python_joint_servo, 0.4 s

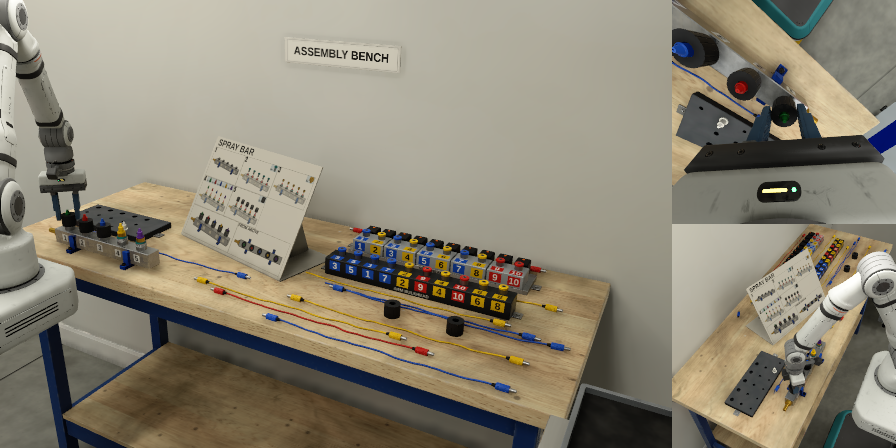R joints -30 23 128 0 29 169, 408 200 92, 0 0 -100, -67 75 0, 36. Torso joints 547. Base. Camera -716 -1198 741, 82 43 -38, 47 -88 1
arm.servo_j([-0.524, 0.399, 2.239, -0.005, 0.506, 2.941])
arm.gripper.move(0.036)
torso.move(0.547)
base.move(0.000, 0.000, 0.000)

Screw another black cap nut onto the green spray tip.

arm.servo_j([-0.526, 0.397, 2.241, -0.007, 0.506, 2.511])
arm.gripper.move(0.051)
